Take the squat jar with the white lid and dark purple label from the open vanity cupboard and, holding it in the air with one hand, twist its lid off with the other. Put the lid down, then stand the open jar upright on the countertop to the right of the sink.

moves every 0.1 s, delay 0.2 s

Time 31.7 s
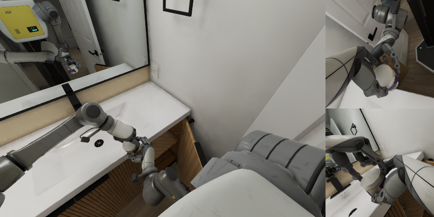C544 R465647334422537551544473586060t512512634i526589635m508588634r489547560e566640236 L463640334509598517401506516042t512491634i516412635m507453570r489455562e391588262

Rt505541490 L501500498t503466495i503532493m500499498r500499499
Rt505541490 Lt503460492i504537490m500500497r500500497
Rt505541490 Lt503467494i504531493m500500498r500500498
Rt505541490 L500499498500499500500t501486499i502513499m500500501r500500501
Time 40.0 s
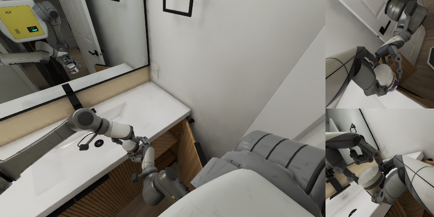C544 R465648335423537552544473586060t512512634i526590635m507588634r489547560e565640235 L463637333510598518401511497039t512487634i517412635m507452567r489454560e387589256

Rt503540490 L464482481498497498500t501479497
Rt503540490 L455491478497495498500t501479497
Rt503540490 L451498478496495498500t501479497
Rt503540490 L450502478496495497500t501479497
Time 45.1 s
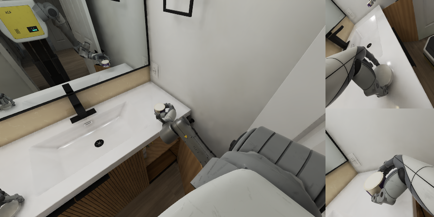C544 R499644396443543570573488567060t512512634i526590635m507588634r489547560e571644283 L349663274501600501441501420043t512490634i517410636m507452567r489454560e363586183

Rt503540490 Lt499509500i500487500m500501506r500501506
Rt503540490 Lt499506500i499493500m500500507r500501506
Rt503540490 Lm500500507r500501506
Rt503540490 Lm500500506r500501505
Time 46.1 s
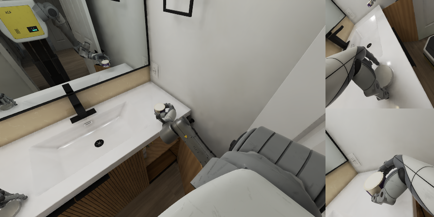C544 R499644396443543570573488567060t512512634i526590635m507588634r489547560e571644283 L349663274500600500441501420057t511499634i516399636m507453580r489456571e363586183

Rt503540490 L501488499
R503500502500501501500t503540490 L501477500
R508502510500504502500t503540490 L501465500
R513507519501508503500t503540490 L500458501
R518514527501511505500t503540490 L499457502500499500500
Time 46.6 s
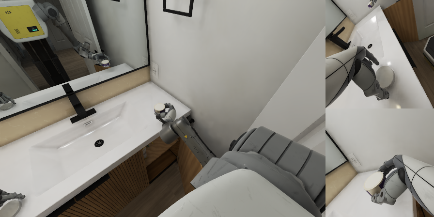C544 R499644396443543570574489567060t512512634i526590635m507588634r489547560e571644283 L349659274500600501441501419057t511499634i516399636m507453580r489457572e363583181

R518521528501512505500t503540490 L498463503
R512526518501508503500t503540490 L498473502
R505527506t503540490 L499483502
R502521500t503540490 L500492500
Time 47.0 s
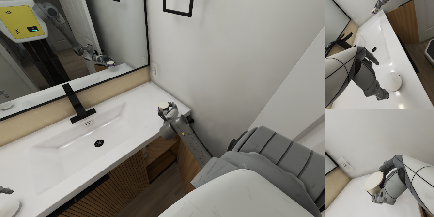C544 R505649406450539578582493556060t512512634i526590635m507588634r489547560e564646285 L348643275500600501441500419057t511499634i516399636m507453580r489457572e360574179

R502512499t503540490 L501496499
R502505499t503540490
Rt503540490
Rt503540490
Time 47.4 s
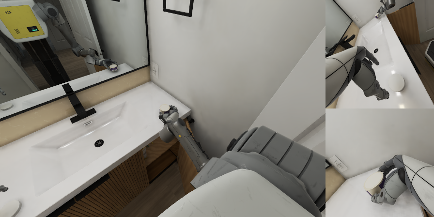C544 R506658408452538579584493554060t512512634i526590635m507588634r489547560e561646284 L348639275500600501441501419057t511499634i516399636m507453580r489457572e360572179

Rt503540490
Rt503540490
R501502499t503540490e501499504
R501504499t503540490e504498506
R501506500t503540490e506498507
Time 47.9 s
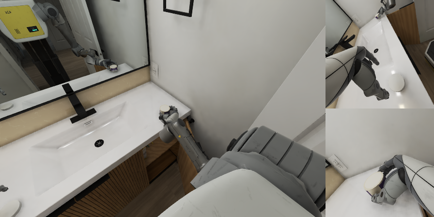C544 R506659408452538579584493554060t512512634i526590635m507588634r489547560e561646283 L348639275500600501441501419057t511499634i516399636m507453580r489457572e360572179

R501505500t503540490e505499507
R501505500t503540490
R501505499t503540490
R501506499t503540490
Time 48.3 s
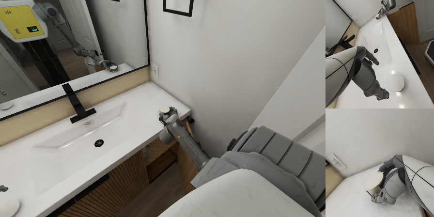C544 R506661408452538579584493554060t512512634i526590635m507588634r489547560e564646285 L348638275500600501441501419057t511499634i516399636m507453580r489457572e360572179

R501499500t503539490i498479497
Rt503539491m499482496
Rt503539491
Rt503539491
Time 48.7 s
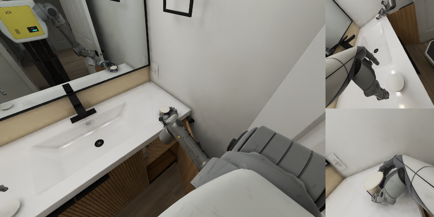C544 R506661408452538579584493554060t512513634i526590635m507589634r489547560e564646286 L348639276500600501441501419057t511499634i516399636m507453580r489457572e360572180

Rt503539491
Rt503539491
Rt502524496i499487499m499489498
Rt500504500i500498500m500498500
Rt500499500i500501500m500501500
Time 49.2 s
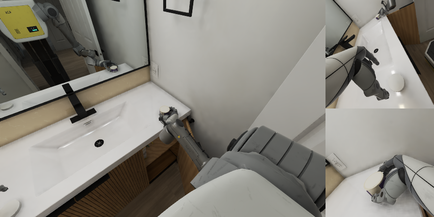C544 R506661408452538579584493554061t512512634i526590635m507589634r489547560e564646286 L348638276500600501441501419057t511499634i516399636m507453580r489457572e360572179

hold
Ri500501500m500501500
Rt500501500i500501500m500501500
Rt500497500i500504500m500504500
Rt499493499i500507500m500508500r500498504
Rt499491499i500509500m500510500r500499505
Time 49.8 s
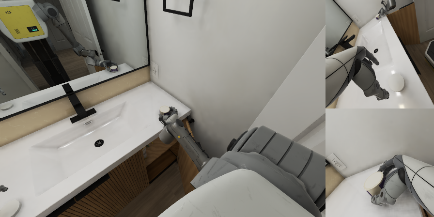C544 R506661408452538579584493554066t512510634i526593635m507591635r489547560e564646286 L348638276500600501441501419057t511499634i516399636m507453580r489457572e360572179

Rt499492500i500510500m500510501r500499506
Rr500499506
Ri499502500
Ri499499500m500499500r500498504
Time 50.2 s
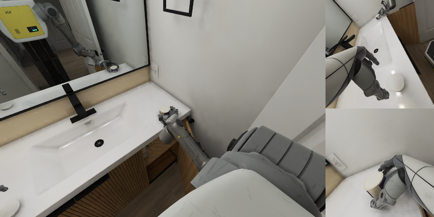C544 R506661408452538579584493554088t510500633i526605635m507603635r489545566e564646286 L348638276500600501441501419057t511499634i516399636m507453580r489457572e360572179

Ri500497500
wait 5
R502501500
hold
hold
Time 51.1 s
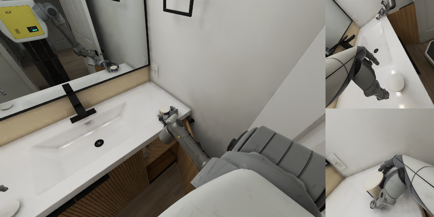C544 R506661408452538579584493554088t510499634i526603635m507603636r489543571e564646286 L348638276500600501441501419057t511499634i516399636m507453580r489457572e360572179

hold
R503498498t500498500i500503500m500503500
R508495491t499495500i500506500m500506500r501501500
R513490483
R518483474
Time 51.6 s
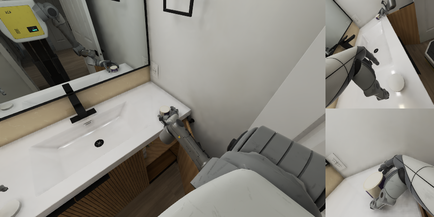C544 R507661407453538579584493554091t510498634i526605635m507605636r489543571e564646285 L348638276500600501441501419057t511499634i516399636m507453580r489457572e360572179

R521477470498500500500
R521471470496500498500r499500500
R518468473495500497500
R515469477495500497500
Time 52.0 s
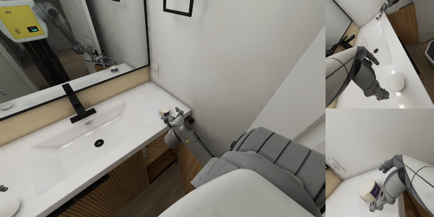C544 R514654397453540579584493554099t509494634i526609635m507609636r490544571e572644278 L348638276500600501441501419057t511499634i516399636m507453580r489457572e360572179

R513474481495500497500
R510481487
R506488492498500498500
R503494497
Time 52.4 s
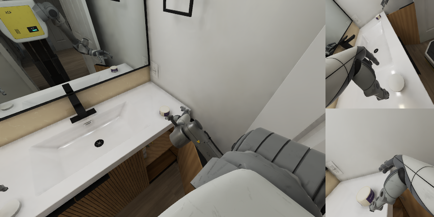C544 R520642388455548576584493554099t509494634i526609635m507609636r489544571e581641275 L348638276500600501441501419057t511499634i516399636m507453580r489457572e360572180

hold
hold
hold
hold
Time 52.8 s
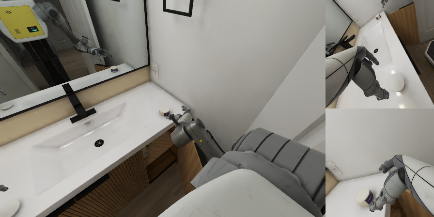C544 R521641386456549575584493554099t509494634i526609635m507609636r489544571e583641275 L348638276500600501441501419057t511499634i516399636m507453580r489457572e360572180

hold
hold
hold
hold
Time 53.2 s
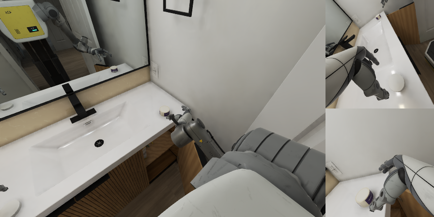C544 R521641386456549575584493554099t509494634i526609635m507609636r489544571e583641275 L348638276500600501441501419057t511499634i516399636m507453580r489457572e360572180

hold
hold
hold
hold
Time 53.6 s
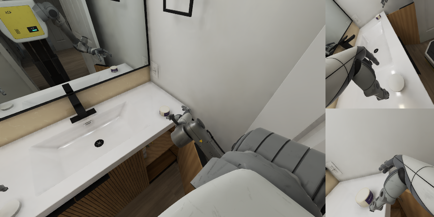C544 R521641386456549575584493554099t509494634i526609635m507609636r489544571e583641275 L348638276500600501441501419057t511499634i516399636m507453580r489457572e360572179

done
